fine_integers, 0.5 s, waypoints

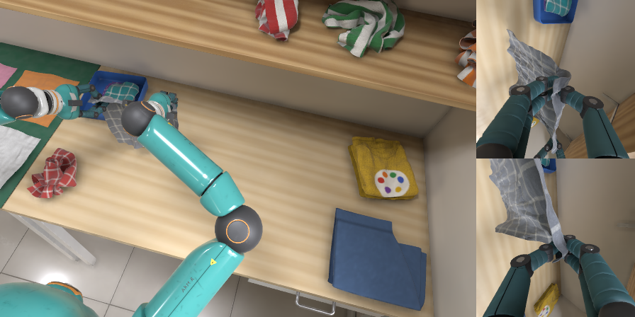R 657 -112 1142, 73 8 -67, 68 0 74, 0, tips 0 -1 144, 12 3 147, -12 4 148. L 648 97 1103, 71 -27 -65, 70 16 69, 0, tips 0 4 145, 12 -2 146, -12 -2 147. Base. Camera 111 -402 1842, 53 8 -84, 25 -97 6
65701,-11191,114167,17210,17839,8398,0,0,-71,14424,1151,298,14727,-1151,380,14750,64754,9697,110255,15951,16818,4108,0,0,432,14471,1151,-201,14597,-1152,-232,14674,0,0,0

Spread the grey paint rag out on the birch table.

66199,-11547,112912,16720,18765,9185,0,0,2611,12558,1151,-2118,13174,-1151,-2131,13262,65667,10170,113127,16934,16687,6219,15,0,-2362,12581,1151,2044,13284,-1151,2160,13230,2,0,0
